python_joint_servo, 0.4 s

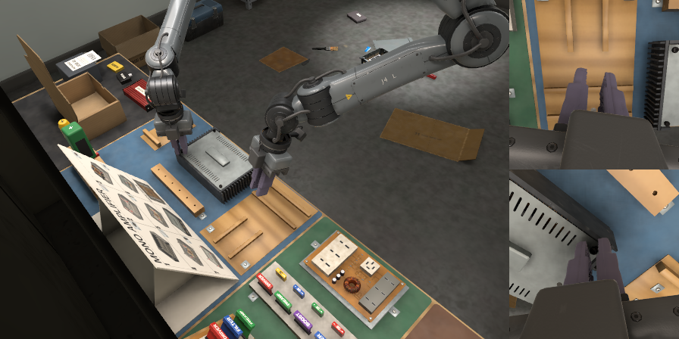R joints -3 11 -34 80 -21 -70 5, 307 -100 65, 0 0 -100, 76 -65 0, 11. L joints -19 39 -38 108 -4 -52 45, 276 209 133, 34 -7 -94, -20 -98 0, 17. Torso joints 767. Base. Camera 645 677 868, -40 -53 -75, -74 66 -7
right.servo_j([-0.058, 0.194, -0.597, 1.393, -0.370, -1.219, 0.093])
right.gripper.move(0.011)
left.servo_j([-0.337, 0.684, -0.662, 1.883, -0.066, -0.904, 0.778])
left.gripper.move(0.017)
torso.move(0.767)
base.move(0.000, 0.000, 0.000)

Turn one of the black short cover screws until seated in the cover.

right.servo_j([-0.056, 0.200, -0.607, 1.393, -0.361, -1.210, 0.093])
right.gripper.move(0.003)
left.servo_j([-0.338, 0.685, -0.662, 1.884, -0.066, -0.904, 0.778])
